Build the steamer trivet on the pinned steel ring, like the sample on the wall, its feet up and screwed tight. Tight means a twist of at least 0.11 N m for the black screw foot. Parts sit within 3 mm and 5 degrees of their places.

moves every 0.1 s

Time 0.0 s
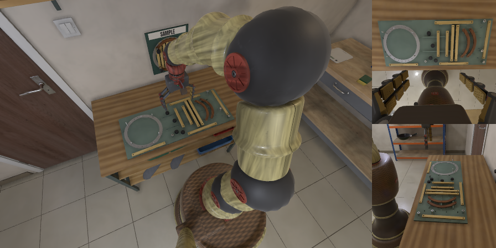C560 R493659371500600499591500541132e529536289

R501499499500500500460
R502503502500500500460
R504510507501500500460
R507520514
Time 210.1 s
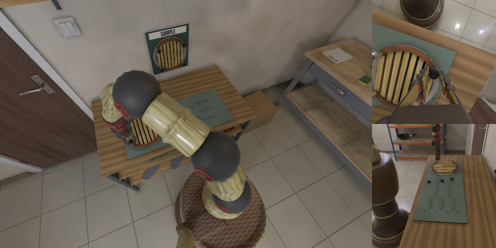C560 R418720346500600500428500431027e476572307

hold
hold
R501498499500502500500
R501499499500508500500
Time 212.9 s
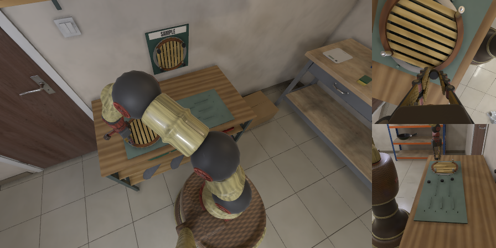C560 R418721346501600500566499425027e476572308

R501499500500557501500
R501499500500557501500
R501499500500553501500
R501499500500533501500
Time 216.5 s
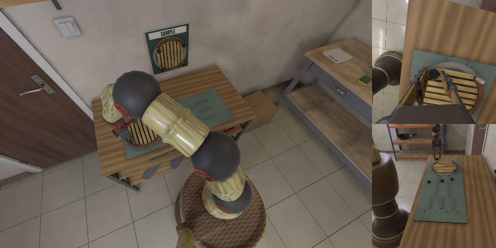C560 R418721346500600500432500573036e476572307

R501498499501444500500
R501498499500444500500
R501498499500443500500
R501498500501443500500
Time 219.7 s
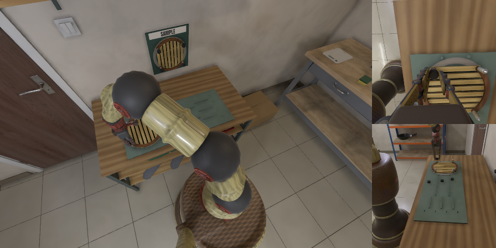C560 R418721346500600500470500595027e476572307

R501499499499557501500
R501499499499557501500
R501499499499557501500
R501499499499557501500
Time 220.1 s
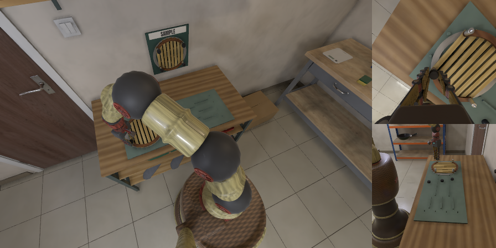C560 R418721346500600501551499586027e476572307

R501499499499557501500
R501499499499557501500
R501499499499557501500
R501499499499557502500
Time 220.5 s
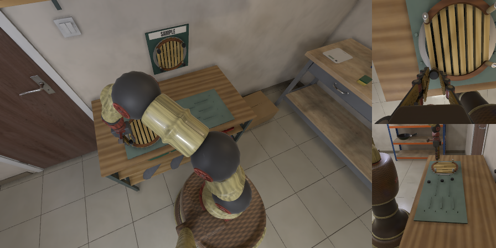C560 R418721346501600500598499519027e476572307

R501499499499557502500
R501499499499557502500
R501499499500556501500
R501499499500556501500
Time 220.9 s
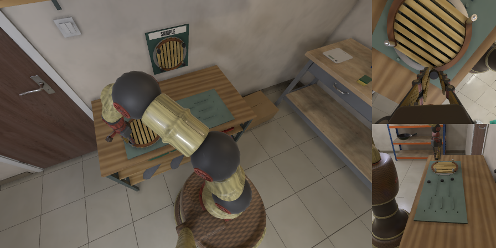C560 R418721346501600500580499440027e476572307

R501499499500557501500
R501499499500557501500
R501499499500557501500
R501499500500553501500
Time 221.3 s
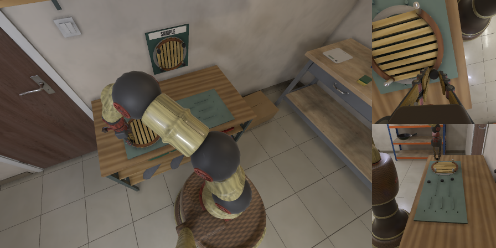C560 R418721346500600500510500400027e476572307

R501499500500534501500
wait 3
R501499499500500500510
R501499499500500500509
hold
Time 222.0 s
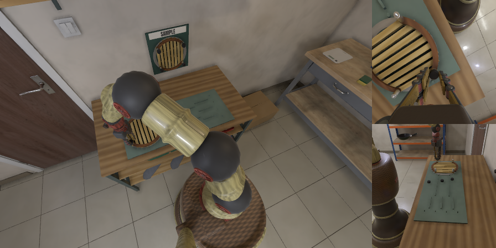C560 R418721346500600500489500401027e476572308

hold
hold
hold
hold
hold
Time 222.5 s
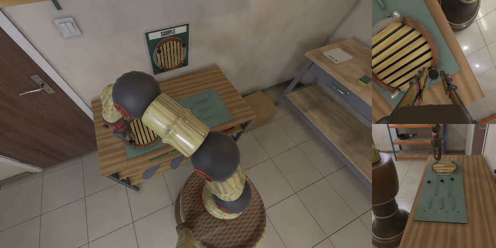C560 R418721346500600500489500401036e476572307

R501498500500487501500
R501498500500465500500
R502498500501449500500
R501498500501444500500
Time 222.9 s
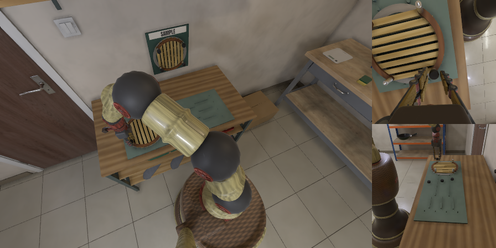C560 R418721346500600500532500405036e476572307

R501498499501443500500
R501498499500443500500
R502498499500443500500
R501498500500444500500
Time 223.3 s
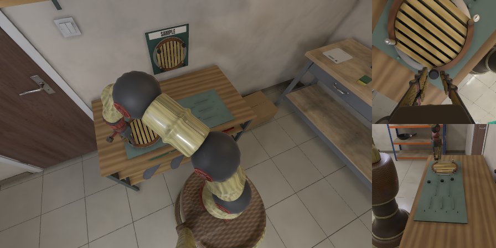C560 R418721346500600500592500461036e476572308

R501498500501444500500
R501498500501443500500
R502498499501443500500
R501498500501443500500
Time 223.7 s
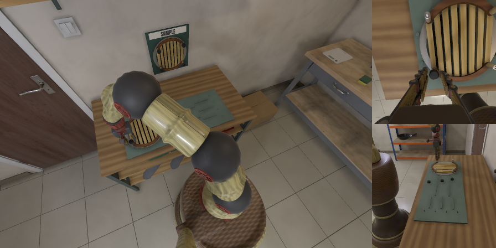C560 R418721346500600500591500542036e476572307

R501498500501443499500
R501498500500444499500
R501498499500444500500
R501498499500443500500
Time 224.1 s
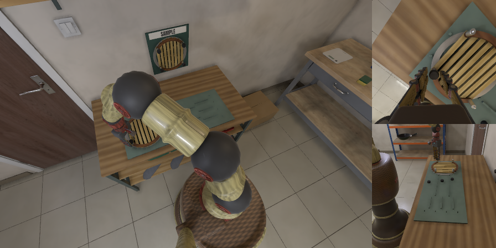C560 R418721346500600500530500595036e476572308

R502498499501443500500
R501498500501443500500
R502499500501443500500
R501498500501443500500
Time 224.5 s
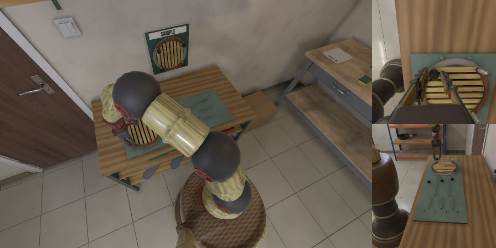C560 R418721346500600500449500586036e476572308

R501498499500444500500
R501498499500444500500
R501498500501443500500
R501498500501443500500
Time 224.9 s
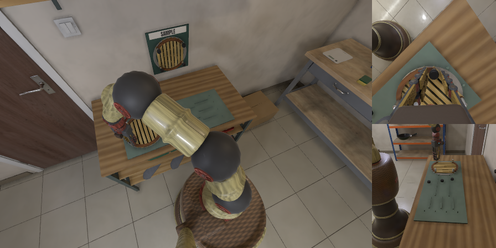C560 R418721346500600500402500520036e476572307

R501498499501443500500
R502498499500443500500
R502498499500452500500
R501498500500467500500
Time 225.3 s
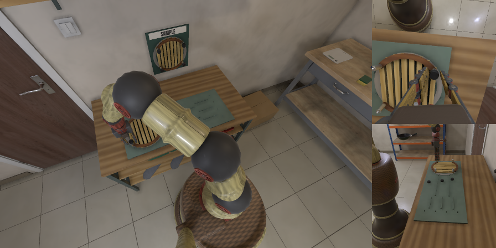C560 R418721346500600500417500444036e476572308

R501498500501482500500
R501498500500492500500
R502498499500498500500
hold
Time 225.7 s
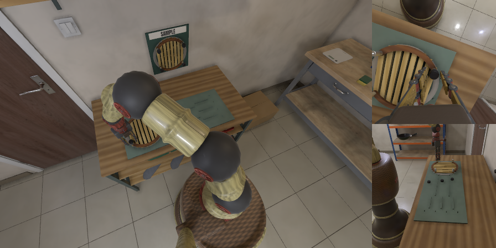C560 R418721346500600500428500431036e476572308

R501498499500501500485
hold
R501498500
hold
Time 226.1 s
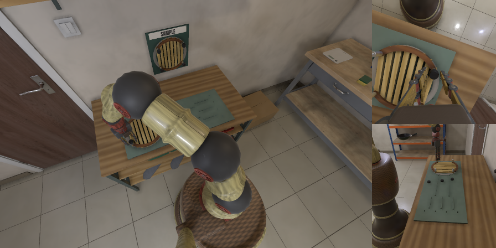C560 R418721346500600500427500431035e476572307

hold
hold
hold
hold
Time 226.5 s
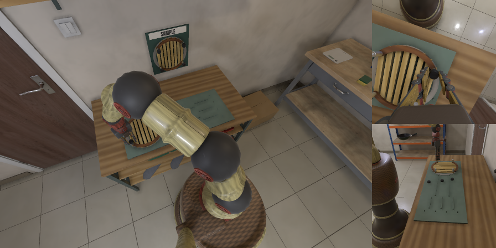C560 R418721346500600500427500431027e476572308

R502498499500504500500
R502499499500511500500
R502500499500525501500
R501500499500542501500
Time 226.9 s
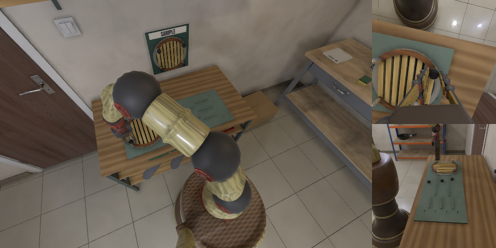C560 R418721346500600500416500446027e476572307

R501500499500553500500
R501500499499557500500
R501500499499557501500
R501500499499557501500
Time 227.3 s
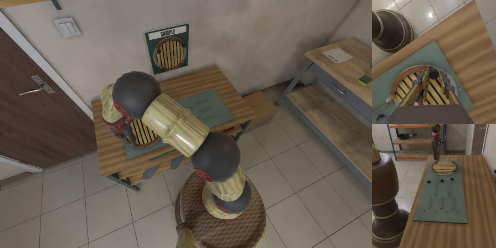C560 R418721346500600500403500522027e476572307

R501499499499557501500
R501499499499557501500
R501499499500557501500
R501499499500557501500
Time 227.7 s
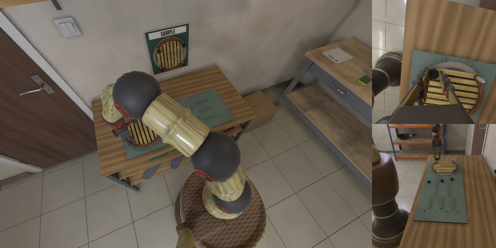C560 R418721346500600500451500587027e476572307

R501499499499557501500
R501499499499557501500
R501499499499557501500
R501499499499557501500
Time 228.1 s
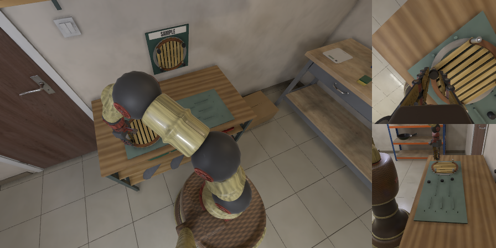C560 R418721346500600500533500595027e476572307

R501499499499557501500
R501499499499557501500
R501499499499556501500
R501499499499556501500
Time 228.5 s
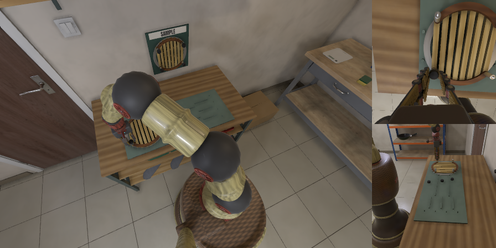C560 R418721346501600501592499539027e476572307

R501499500499557502500
R501499500500557502500
R501499500500557501500
R501499500500557501500
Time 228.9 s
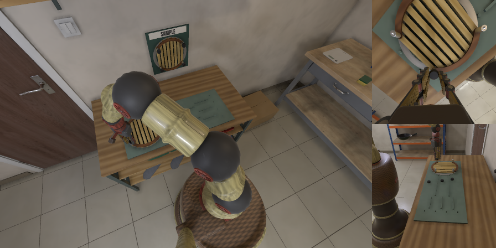C560 R418721346501600500591499458027e476573308

R501499500500557501500
R501499500500557501500
R501499500500557501500
R501499500500556501500
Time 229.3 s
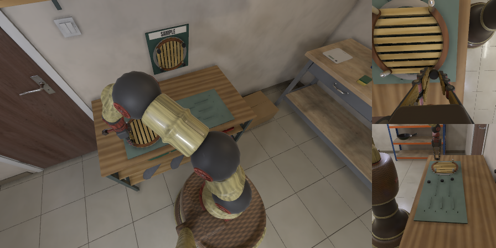C560 R418721346501600500529500404027e476573308

R501499500500544501500
R501499500500522501500
hold
hold
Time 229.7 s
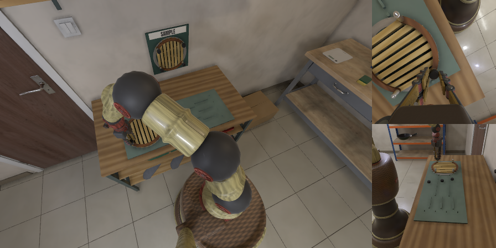C560 R418721346500600500490500401027e476573308

R501499500500500500510
R501499500500500500509
hold
hold
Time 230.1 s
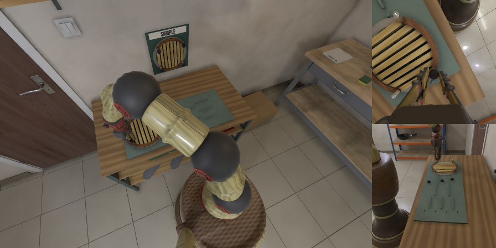C560 R418721347500600500489500401030e476573308

hold
hold
R502497499501496500500
R502498499501476500500
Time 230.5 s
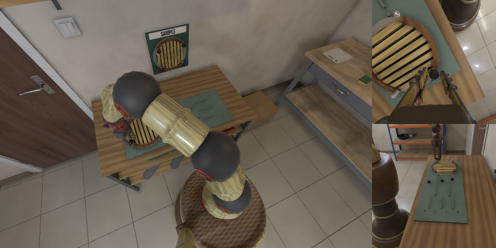C560 R418721346500600500491500400036e476573308

R501498499500455500500
R501498499500445500500
R501498500500444500500
R501498500500444500500
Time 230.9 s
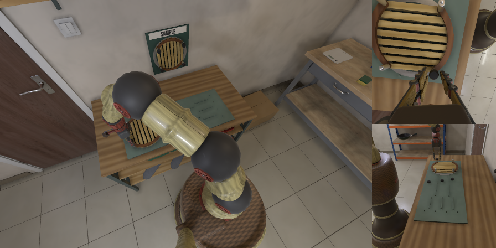C560 R418721346500600500560500420036e476573308

R501498500501443500500
R501498499501443500500
R502498499500443500500
R501498500500443500500
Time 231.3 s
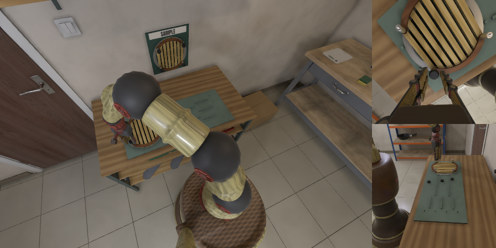C560 R418721346500600500600500491036e476572308

R501498500500444500500
R501498499501444500500
R501498499501443500500
R502498499501443500500
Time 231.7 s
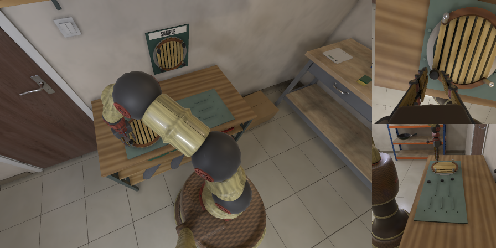C560 R418721346500600500574500568036e476572307

R501498500501443500500
R501498500501443500500
R501498500500443499500
R501498500500444499500
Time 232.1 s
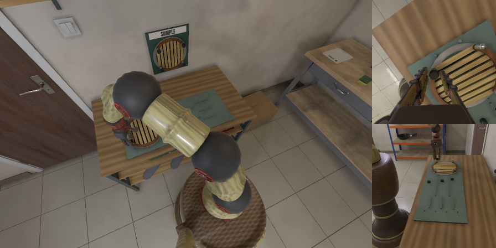C560 R418721346500600500499500600036e476573308

R501498500501444500500
R502499499501443500500
R502498499501443500500
R501498499500443500500
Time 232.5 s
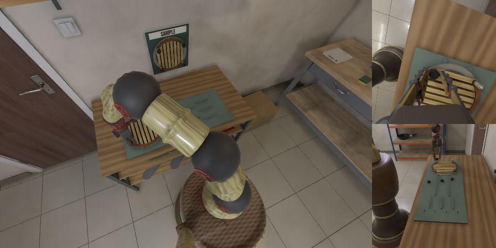C560 R418721346500600500425500566036e476573308

R501498499500443500500
R501498500501444500500
R501498500501444500500
R501498499500443500500
